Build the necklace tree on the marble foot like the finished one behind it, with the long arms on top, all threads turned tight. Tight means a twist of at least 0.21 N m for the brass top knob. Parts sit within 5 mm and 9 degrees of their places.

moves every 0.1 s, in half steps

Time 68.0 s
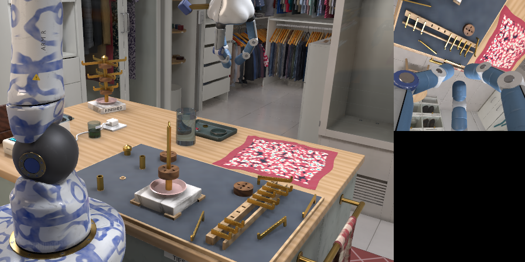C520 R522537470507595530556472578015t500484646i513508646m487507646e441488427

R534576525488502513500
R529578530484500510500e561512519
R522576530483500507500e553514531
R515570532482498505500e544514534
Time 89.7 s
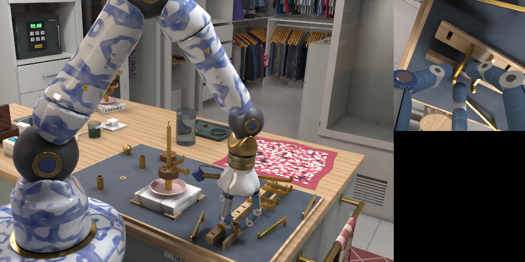C520 R526627455495600503556501583019t500482646i515509646m485509646e479501439

R500516500
hold
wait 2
Rt500504500i496498500m503498500
hold
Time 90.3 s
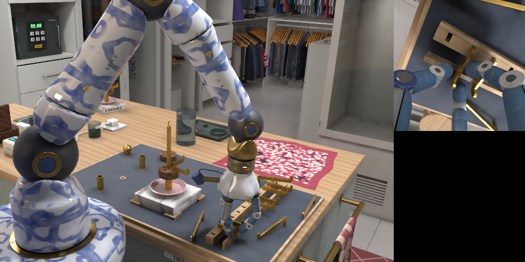C520 R526629455496600503556500583018t500483646i515508647m485509646e481502439

Rt500504500i496498500m504498500
Rt500504500i496497500m504498500
Rt500504500i496497500m504498500
Rt500504500i496497500m504497500
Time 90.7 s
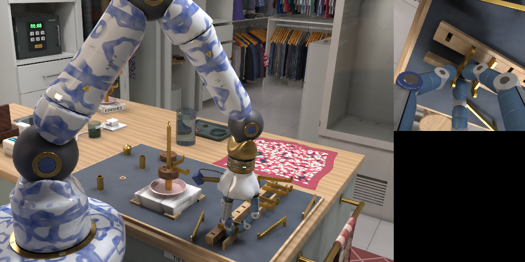C520 R526628455496600503556500583008t500488647i510506647m490507647e481502439

Rt500499500i500500499m504497500
Rm504497500
Rm505497500
Rt500506498i494496498m505496497
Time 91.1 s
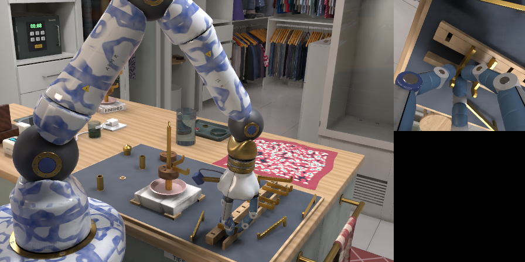C520 R526628455496600503556500583006t500486647i510506646m493504647e481502439

Rt500516492i483490490m514491489
Rt500523487i475485481m523486480
Rt500523485i474485478m525485477
Rt500522486i475485479
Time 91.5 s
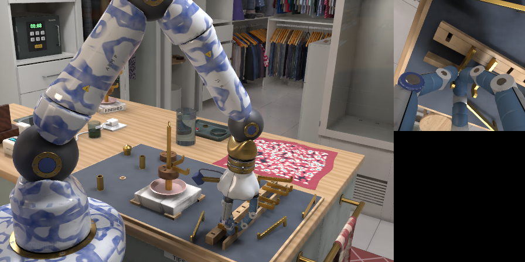C520 R526629455496600503556500583000t500490646i506504645m495504645e481502439

hold
hold
R500476500
R495450503500504500500
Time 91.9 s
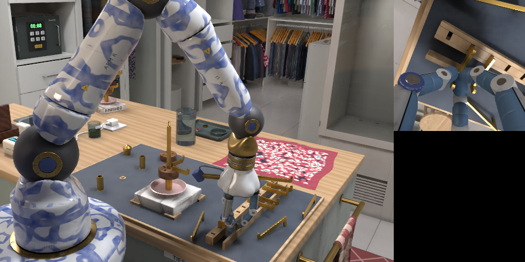C520 R526625455496600503557500582000t500490646i506504645m495504645e479501439

R476432516500524500500
R457428533498548499500
R435430547498568501500
R420436557498582501500
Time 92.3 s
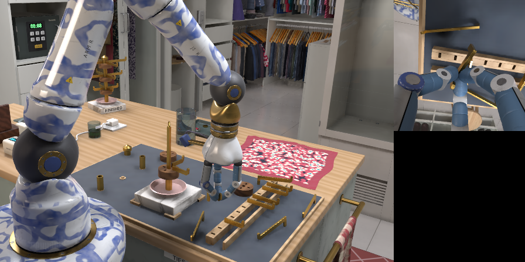C520 R515610463497600503585501553000t500490646i506504645m495504645e464494438

R414446562498588501500
R412456563499590502500
R409470566499590502500
R406480567499588502500
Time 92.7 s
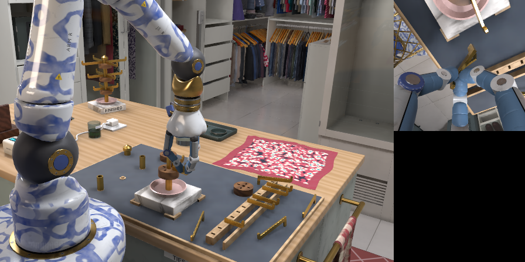C520 R496601477499600502599501488000t500490646i506504645m495504645e448489434

R411490565501582502500
R420500557501572502500
R447512538501548502500
R473520519501524502500
